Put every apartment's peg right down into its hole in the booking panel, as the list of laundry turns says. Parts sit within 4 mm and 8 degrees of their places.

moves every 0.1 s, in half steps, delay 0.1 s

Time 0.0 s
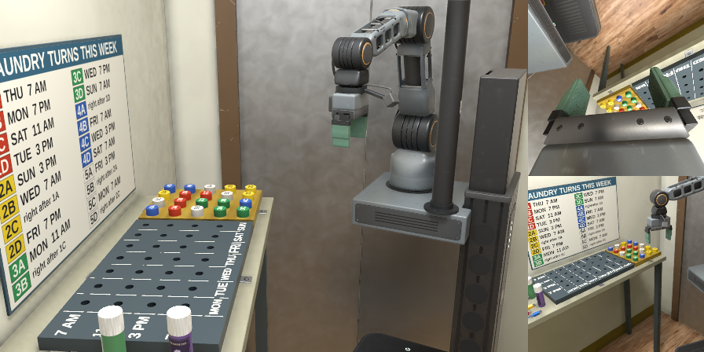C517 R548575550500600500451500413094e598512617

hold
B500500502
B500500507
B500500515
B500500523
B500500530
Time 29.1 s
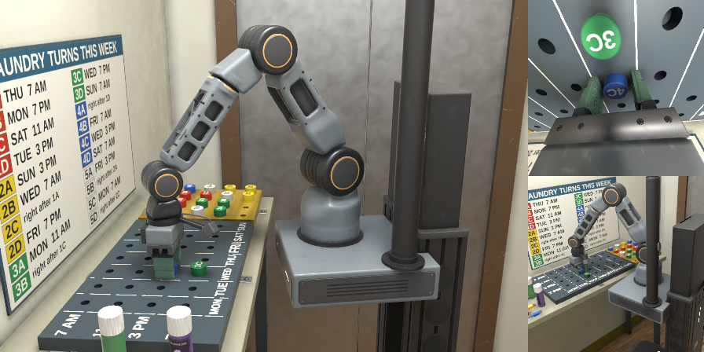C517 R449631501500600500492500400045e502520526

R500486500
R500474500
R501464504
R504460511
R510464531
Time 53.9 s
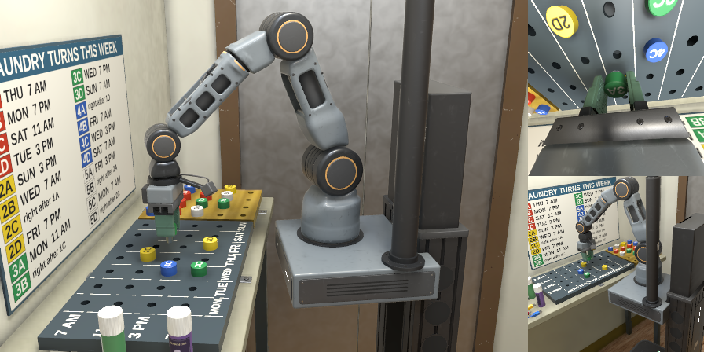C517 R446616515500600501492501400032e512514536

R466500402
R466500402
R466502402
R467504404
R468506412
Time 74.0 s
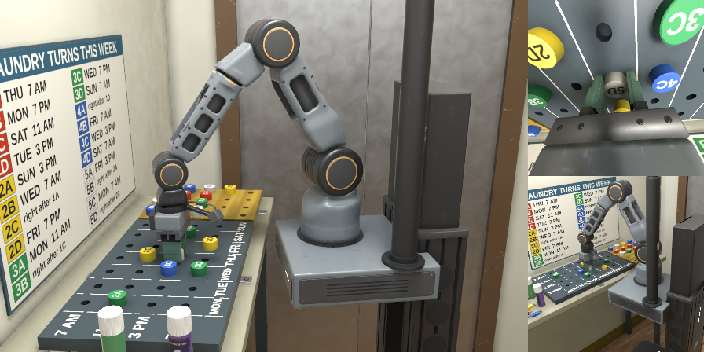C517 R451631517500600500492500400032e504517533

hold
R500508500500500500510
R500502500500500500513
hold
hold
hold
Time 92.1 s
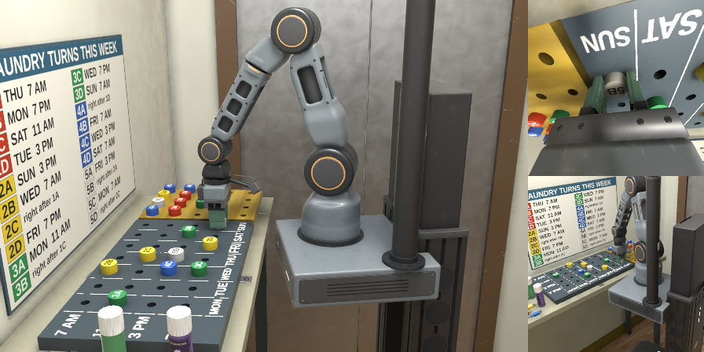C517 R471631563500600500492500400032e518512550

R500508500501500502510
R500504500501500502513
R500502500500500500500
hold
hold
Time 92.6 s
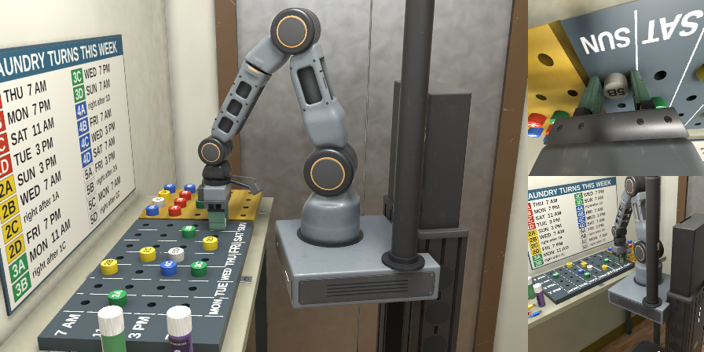C517 R471631563500600500492500400045e518512550

R498496501
R498486501
R500474500
R501464502
R497460508
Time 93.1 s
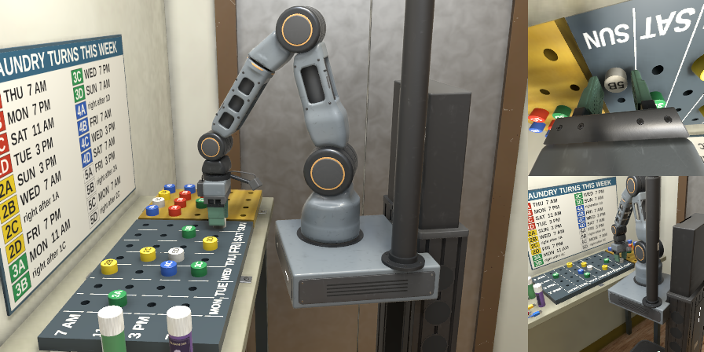C517 R471627563500600500492500400045e521511549

R490466523
R483476539
R474488560
R468496573
R467500580
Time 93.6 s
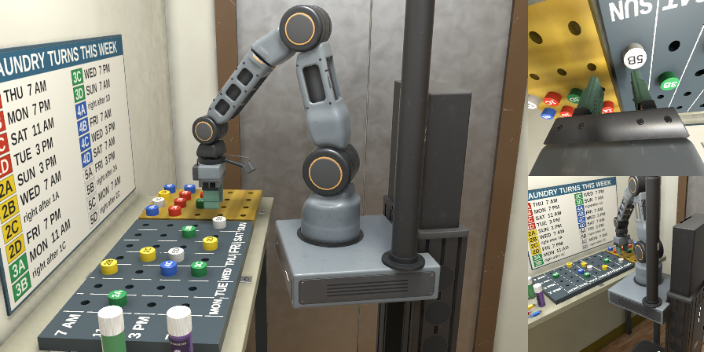C517 R466620573500600500492500400045e523511550

R468502579
R470504572
R470506567
R475508557
R482510541
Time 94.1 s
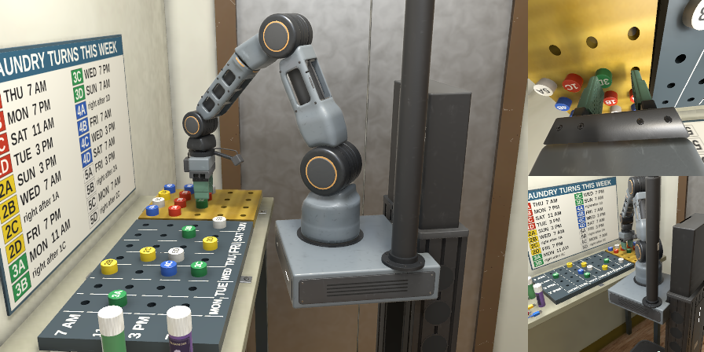C517 R458621593500600500492500400045e513515559

R489510526
R493508516
R498506507
hold
hold
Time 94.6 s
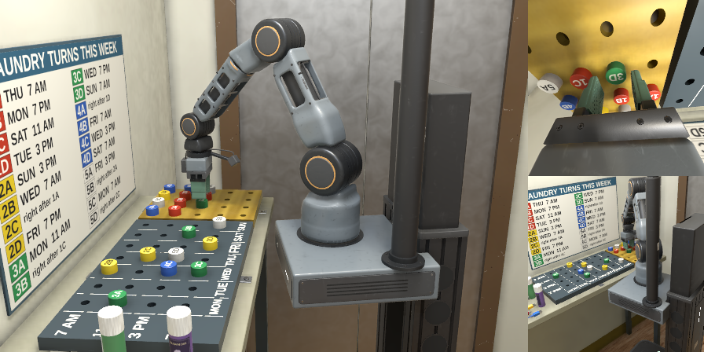C517 R455623599500600500492500400045e508517563

hold
hold
R500512500
R500524500
R500530500
R500528500500500500478
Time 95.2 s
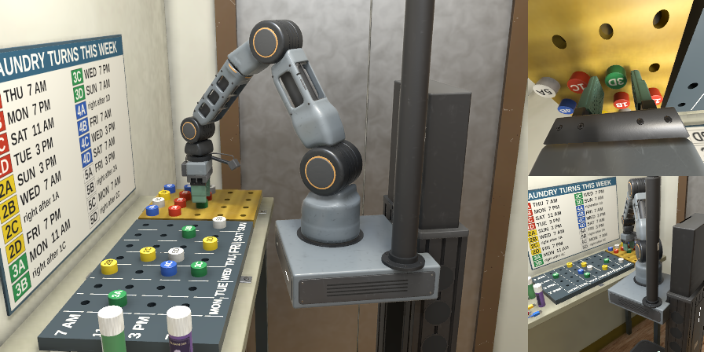C517 R455627599500600500492500400045e507518564

R500522500
R500512500
R500504500
hold
R500500500500500500490
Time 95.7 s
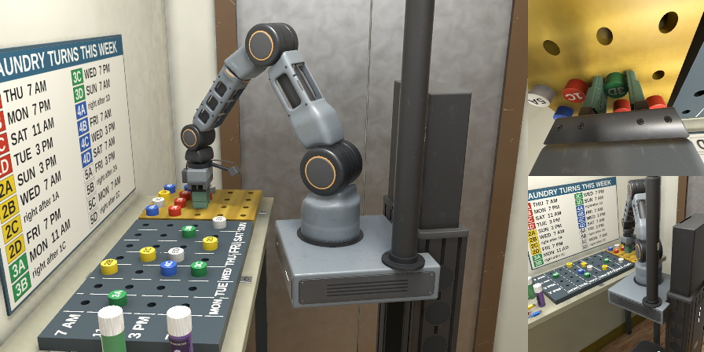C517 R455631599500600500492500400032e505520566

R500500500500500500490
R500500500500500500490
R500492500
R500482500
R500470500
R499462498
R493458494
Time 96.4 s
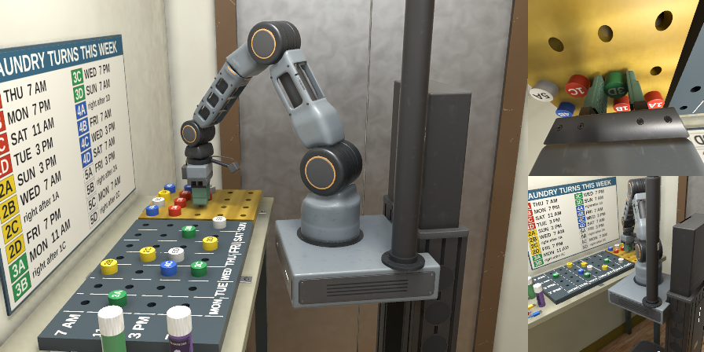C517 R455627599500600500492500400032e507519565

R486460486
R475466473
R461472461
R447484448
R437496439
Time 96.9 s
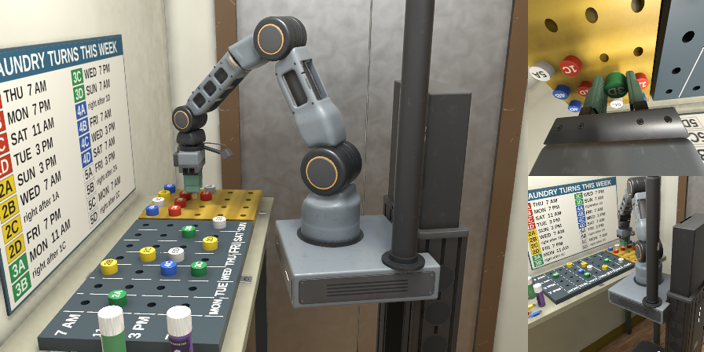C517 R450617593500600500492500400032e509516560

R433502434
R433502434
R437502437
R441504443
R451508452
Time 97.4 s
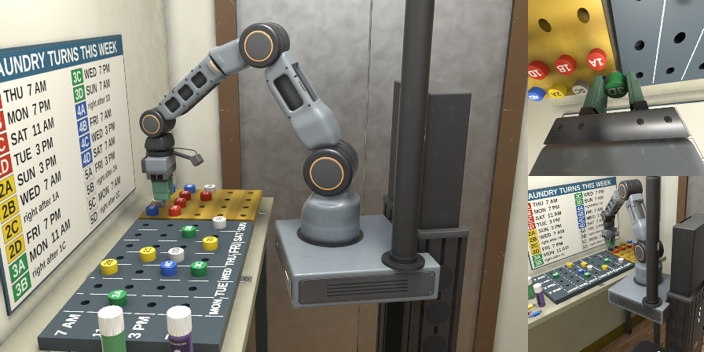C517 R432617576501600500492500400032e500520555

R465512464
R478512476
R487510488
R494506496
hold
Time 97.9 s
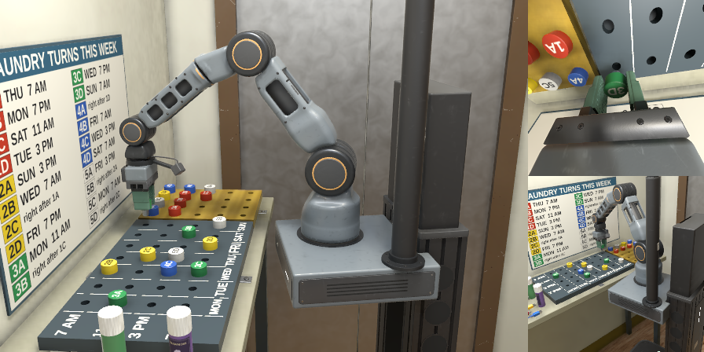C517 R423619567500600500492500400032e493524553

hold
R500500500
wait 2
R500510500
R501520502
R501526502
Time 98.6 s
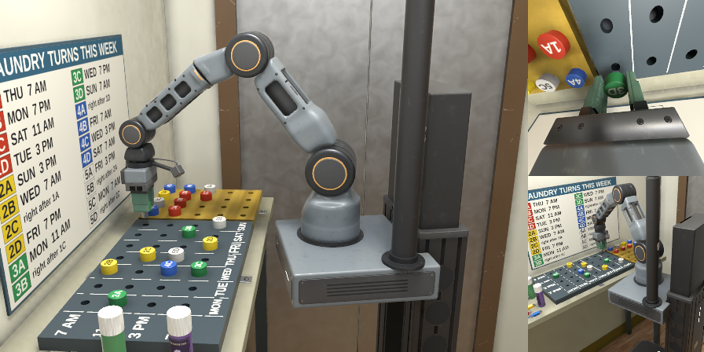C517 R423621567500600500492500400032e492524553

R500524500
R500520500
R500518500
R500520500
R500522500
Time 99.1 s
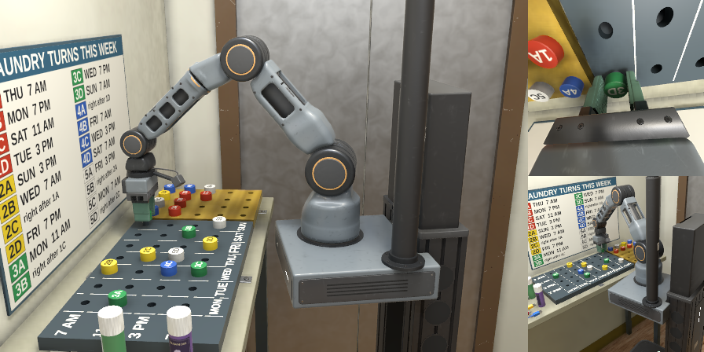C517 R423627567500600500492500400032e490526553

R500524500
R500526500
R500518500
hold
hold
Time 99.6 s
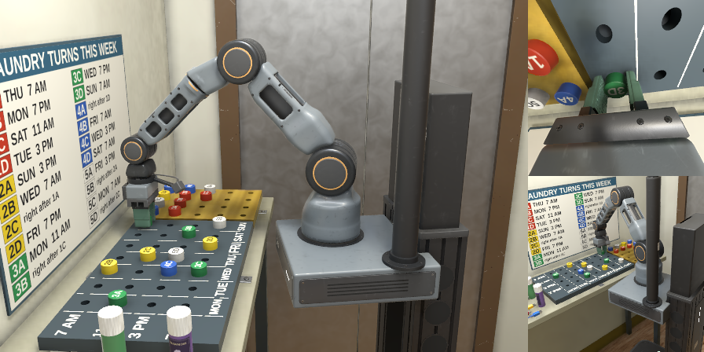C517 R423631567500600500492500400032e488528554

R500508500500500500510
R500502500500500500513
hold
hold
hold
hold
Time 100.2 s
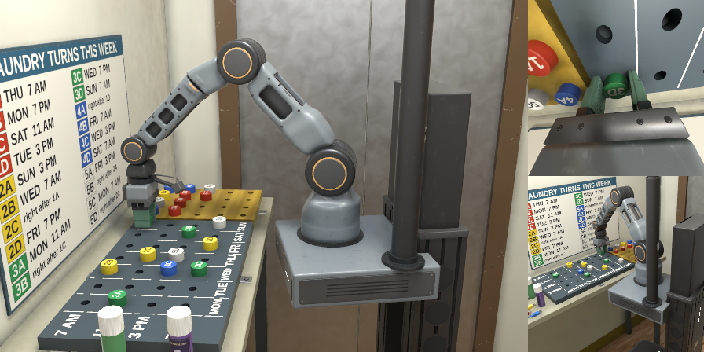C517 R423631567500600500492500400043e488528554

hold
R500496500
R500486500
R500474500
R501464502
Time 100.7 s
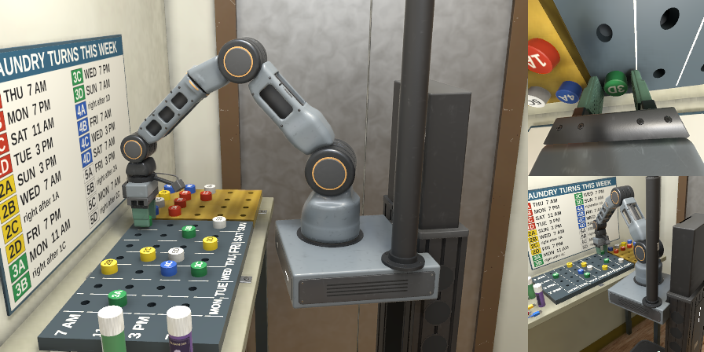C517 R423629567500600500492500400045e488527554

R505460509
R518464525
R532476543
R544488562
R553496576
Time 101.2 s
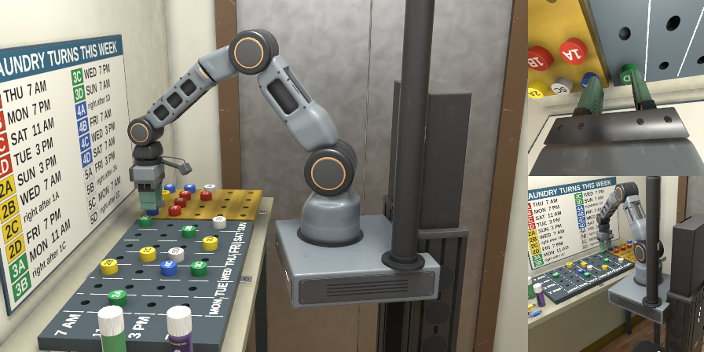C517 R428620574500600500492500400045e495523555

R558500583
R558500583
R559500584
R559500584
R556502577
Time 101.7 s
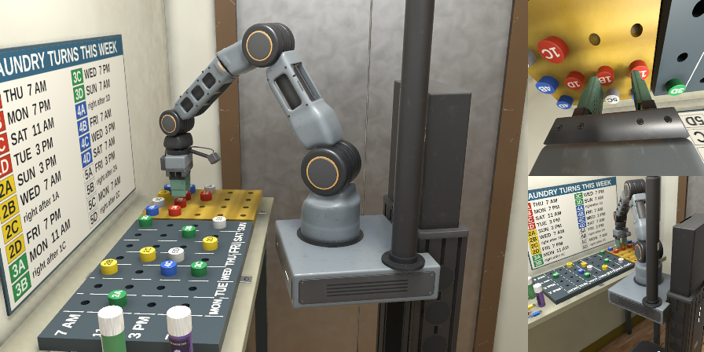C517 R444620597500600499492499400045e503520562

R551504570
R540508559
R531510546
R520512529
R512510515
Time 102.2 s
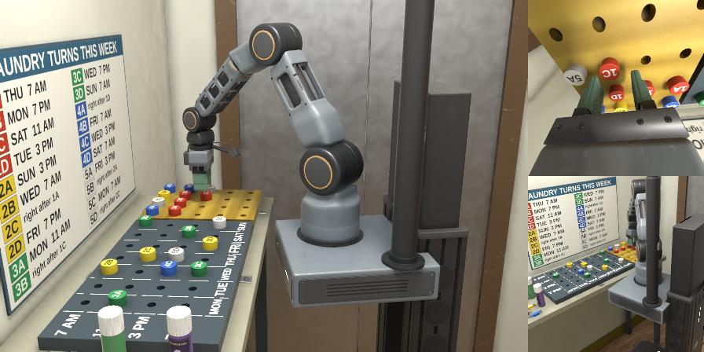C517 R456622613500600500492500400045e507520569

R505508507
hold
hold
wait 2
R500510500
R498524501
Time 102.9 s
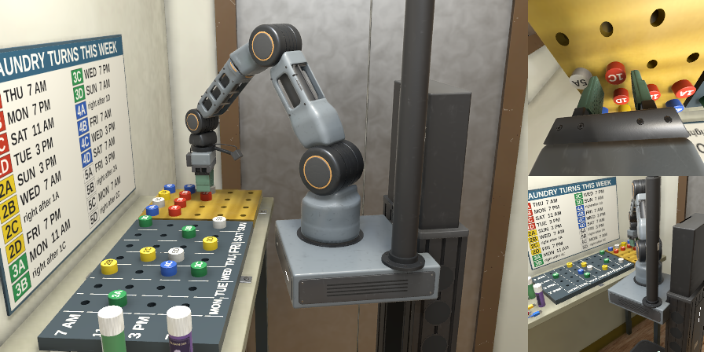C517 R457623614500600500492500400045e507521571

R498532501
R500530500500500500478
R500522500
R500512500
R500506500
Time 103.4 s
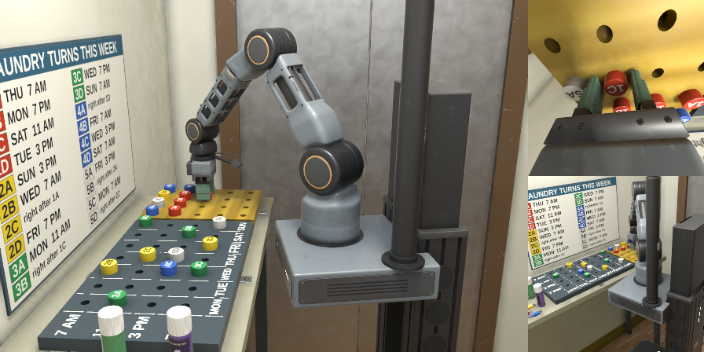C517 R456630614500600500492500400045e504523573

hold
R500500500500500500490
R500500500500500500490
R500500500500500500490
R500492500
R500482500
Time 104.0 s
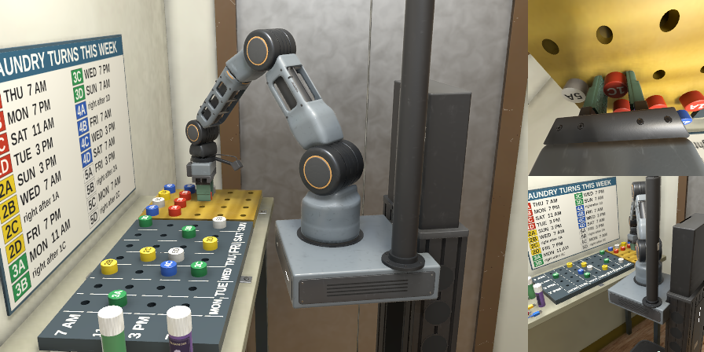C517 R456631614500600500492500400032e503523573

R500470500
R499462498
R499458492
R495460483
R489464466
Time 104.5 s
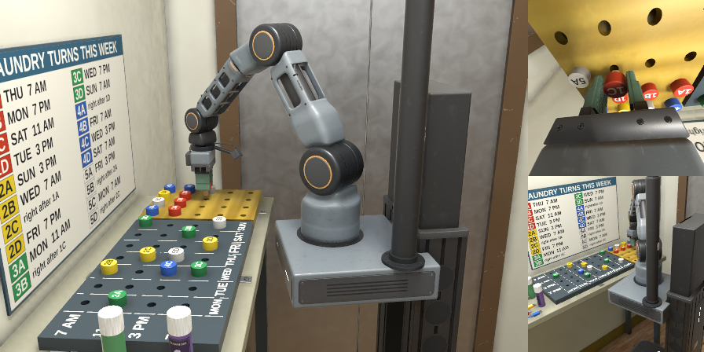C517 R456623613500600500492500400032e507520570

R483470446
R480484426
R476494415
R473500408
R472500406
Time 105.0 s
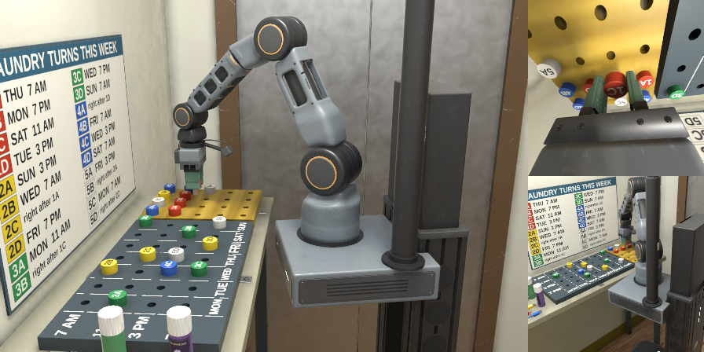C517 R451616595500600500492500400032e510516561

R473500408
R473500410
R473500408
R473500408
R475504413
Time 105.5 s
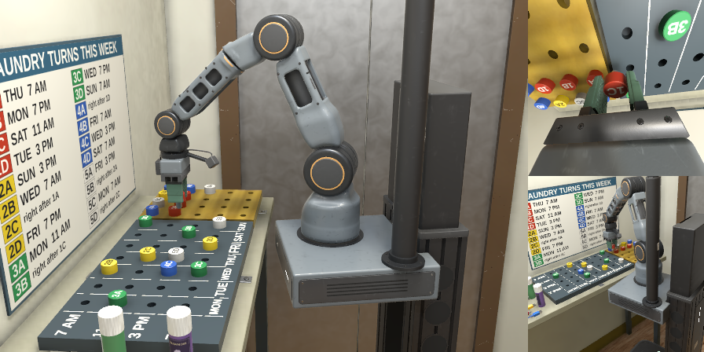C517 R443616569500600501492501400032e509515553

R478506421
R481508434
R485510450
R490512468
R493512483
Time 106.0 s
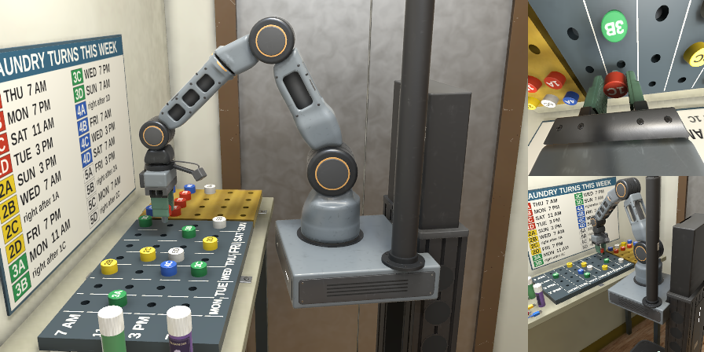C517 R438618552500600500492500400032e505516547

R497508493
hold
hold
hold
hold
R500510500
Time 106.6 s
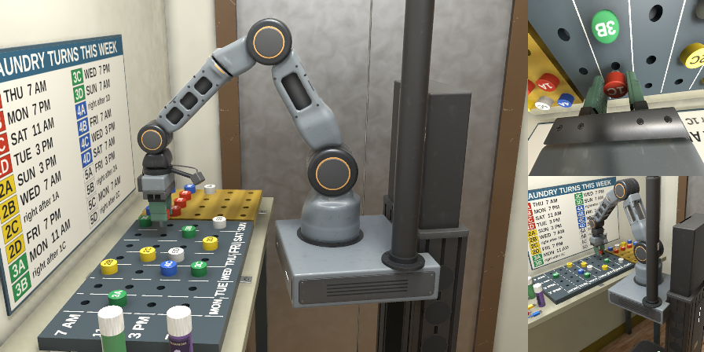C517 R437620550500600500492500400032e504517546

R500520500
R500524500
R500524500
R500522500
R500520500
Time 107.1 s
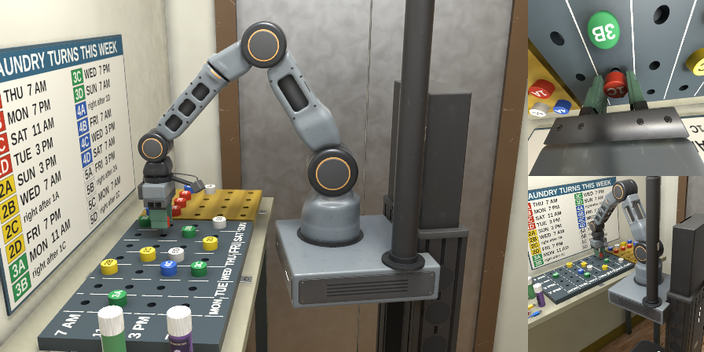C517 R437625550500600500492500400032e501519546

R500520500
R500522500
R500524500
R500524500
R500516500
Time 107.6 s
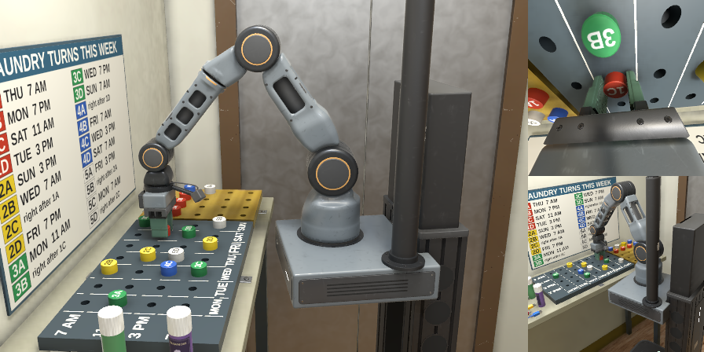C517 R437631550500600500492500400032e497521546

hold
hold
R500508500500500500510
R500502500500500500513
hold
hold
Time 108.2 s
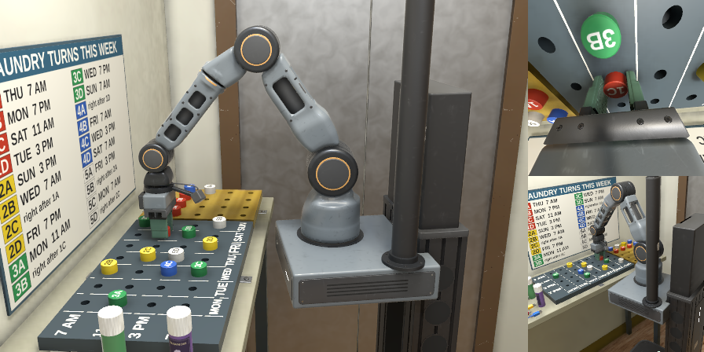C517 R437631550500600500492500400032e497521546

hold
hold
hold
R498496501
R500486500
R500474500
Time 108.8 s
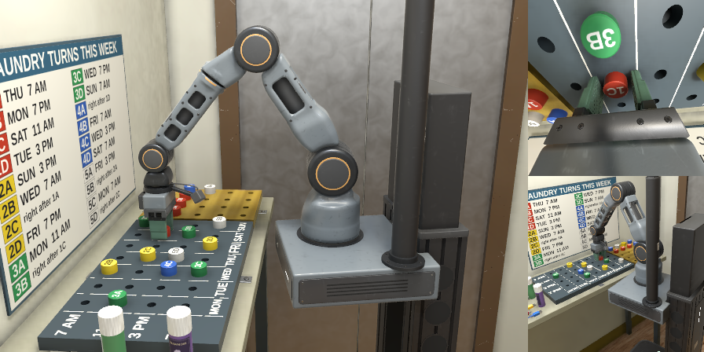C517 R437631550500600500492500400045e497521546

R501464504
R502460510
R507466529
R514474552
R519486576
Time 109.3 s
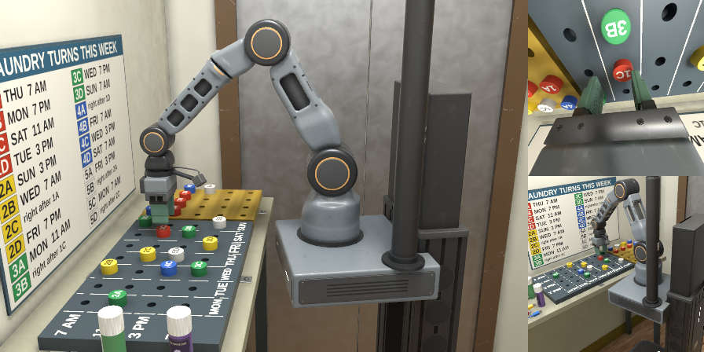C517 R438621554500600500492500400045e503518547

R524496594
R527500601
R527500601
R527500601
R525502602
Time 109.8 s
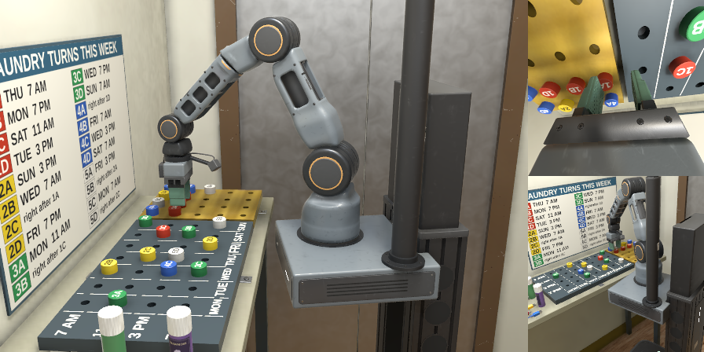C517 R445620580500600500492500400045e506517555

R525502602
R525500602
R525500602
R526500599
R524502596
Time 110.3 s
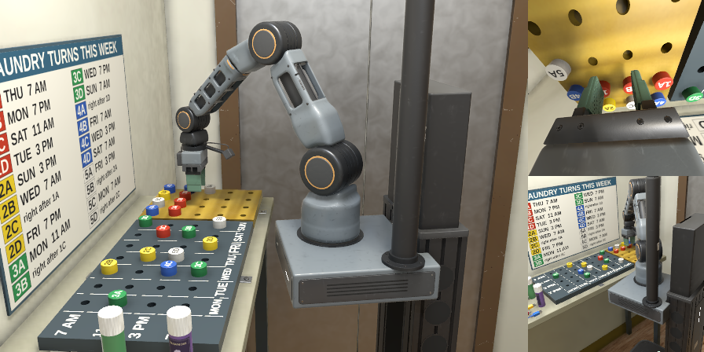C517 R452620608500600499492499400045e507519566

R521504588
R518508573
R513510555
R509512535
R505512519
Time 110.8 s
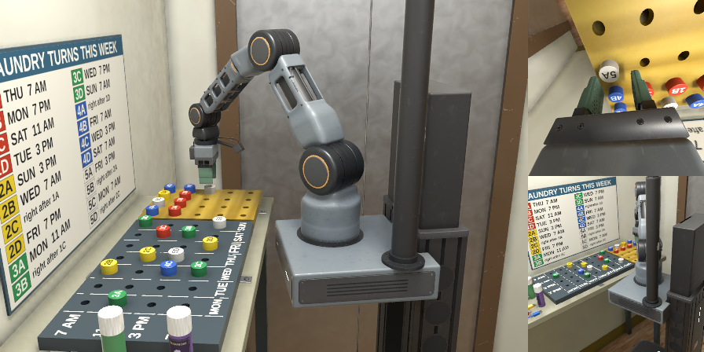C517 R457622628500600500492500400045e506524577

hold
R499502503
hold
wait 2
R500510500
R498522501
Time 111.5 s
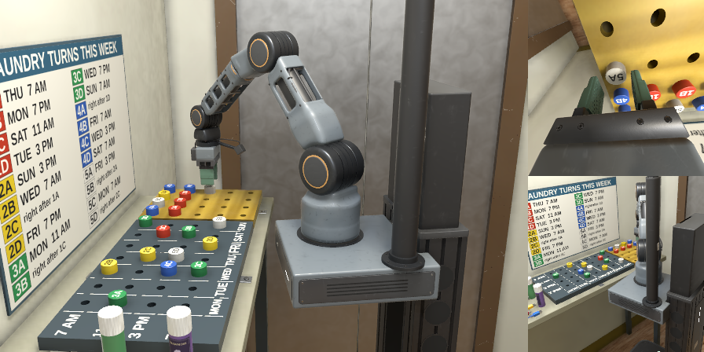C517 R458623629500600500492500400045e505525579

R498530501
R500530500500500500478
R500522500
R500512500
hold
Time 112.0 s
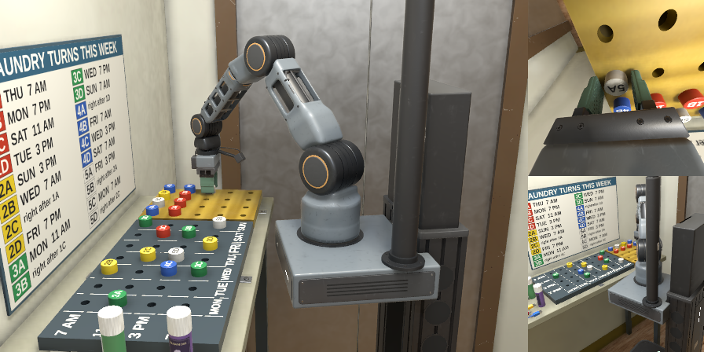C517 R458630629500600500492500400045e503528581

hold
R500500500500500500465
hold
hold
R500492500
R499482498
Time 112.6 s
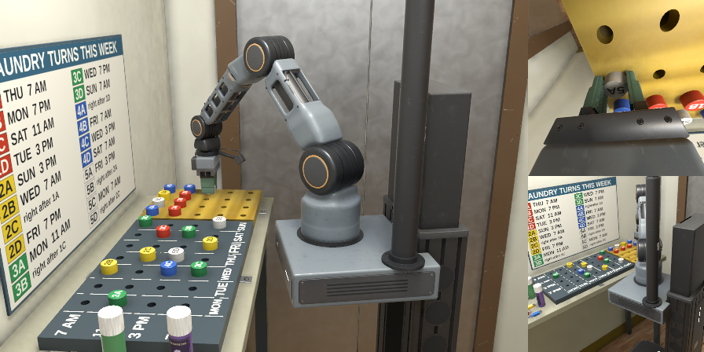C517 R458631629500600500492500400032e503528581

R499470498
R499462498
R499458492
R500458478
R499464460
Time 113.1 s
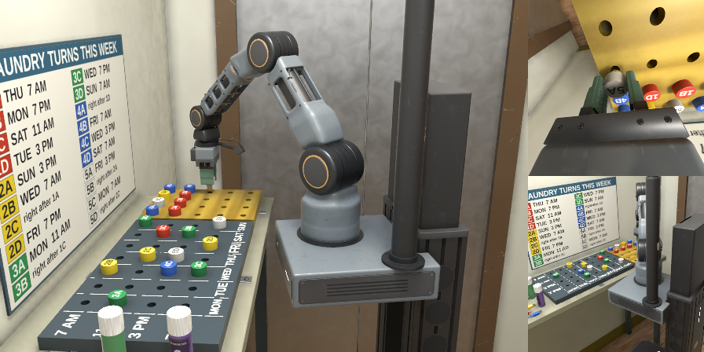C517 R457622629500600500492500400032e506524578

R498472439
R494484419
R495496403
R494500395
R494500395
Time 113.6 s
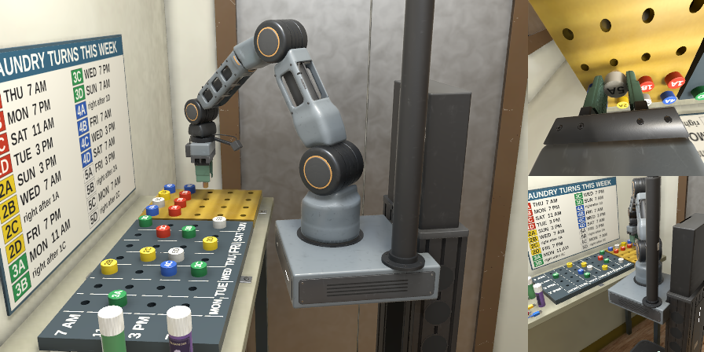C517 R457616613500600500492500400032e510517566

R495500394
R495500393
R494500395
R494500395
R493500393
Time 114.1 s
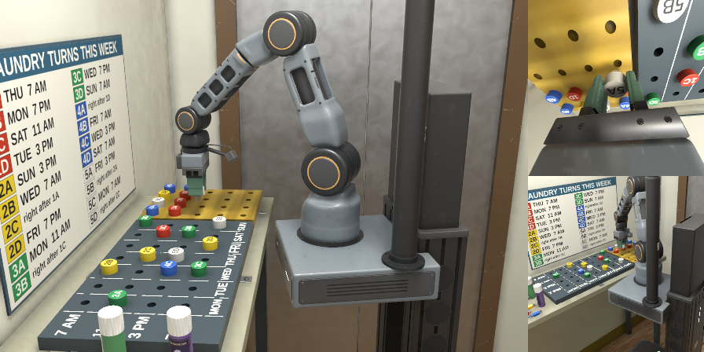C517 R455616581500600501492501400032e515513554

R493500393
R493500393
R494500395
R493502400
R494506408
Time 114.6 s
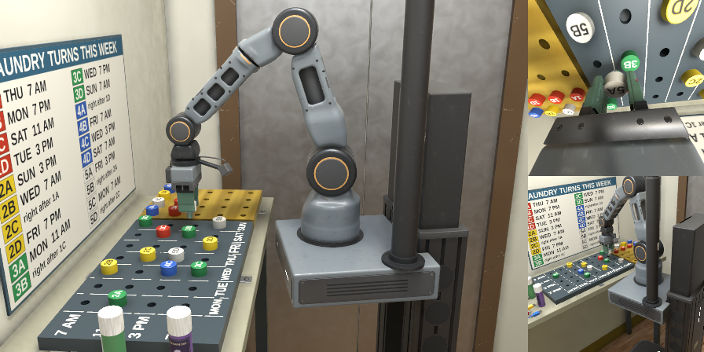C517 R453616552500600501492501400032e518512546

R494510425
R495510442
R496512463
R498512479
R499508492
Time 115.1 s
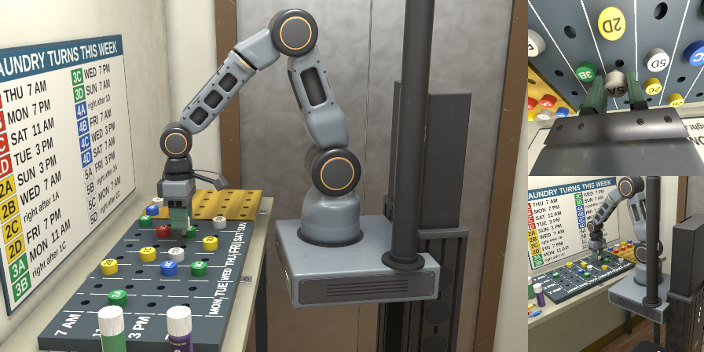C517 R452619534500600501492501400032e515513541

hold
hold
hold
hold
R500510500
R500520500
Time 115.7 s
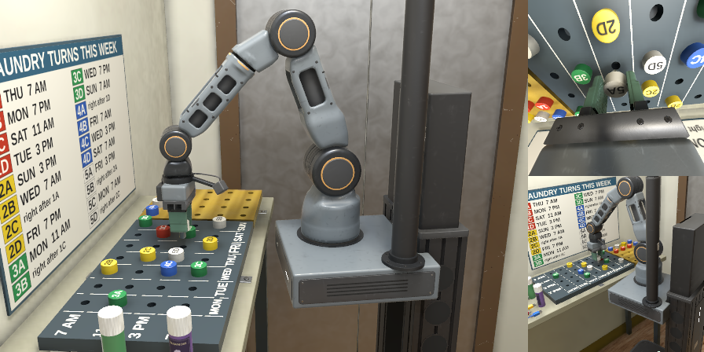C517 R452620533500600500492500400032e514513541

R500524500
R498524501
R500522500
R500520500
R500518500
